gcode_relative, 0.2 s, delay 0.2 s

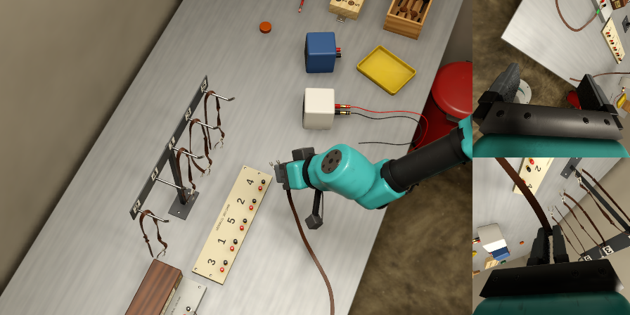R 547 -526 233, 52 -42 -75, 85 32 41, 9. L 552 -5 188, 42 -41 -81, -10 -90 41, 94. Camera 681 45 1439, -3 -46 -89, -99 12 -3

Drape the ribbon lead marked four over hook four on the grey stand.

T1 G91 G1 X30.0 Y12.9 Z33.4 A5.8 B-4.4 C-7.6 S0.1
